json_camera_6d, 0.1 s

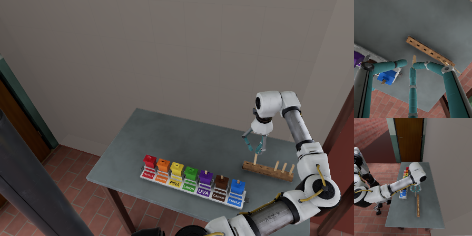R 360 145 1139, 8 70 71, 93 21 -31, 9, tips 0 -22 200, 5 3 199, -5 3 199. Base. Camera 1131, -8 -71 -70
{"arm": {"position": [0.360, 0.145, 1.139], "rotation": [0.366, -0.679, 0.636, 0.927, 0.207, -0.312], "gripper": 0.009, "thumb": [0.000, -0.022, 0.200], "index": [0.005, 0.003, 0.199], "middle": [-0.005, 0.003, 0.199]}, "base": [0.000, 0.000, 0.000]}

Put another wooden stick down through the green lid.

{"arm": {"position": [0.289, 0.140, 1.125], "rotation": [0.366, -0.674, 0.642, 0.928, 0.211, -0.308], "gripper": 0.011, "thumb": [0.000, -0.022, 0.200], "index": [-0.007, 0.002, 0.195], "middle": [0.007, 0.001, 0.195]}, "base": [0.000, 0.000, 0.000]}
